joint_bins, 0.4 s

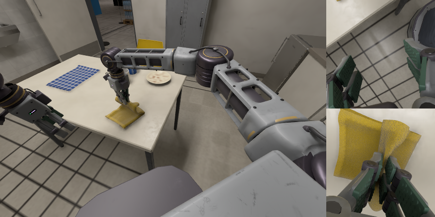R joints 95 19 -100 67 -83 84 21, 678 -64 862, 0 0 -100, 46 -89 0, 8. L joints 106 60 -96 117 101 -78 -4, 515 178 960, 12 -23 -97, -88 -48 0, 80. Torso joints 235. Camera 101 -33 1324, 65 -30 -70, -42 -91 0

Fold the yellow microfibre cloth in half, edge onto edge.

118 118 124 131 121 116 142 9 128 128 128 128 128 128 128 182 128
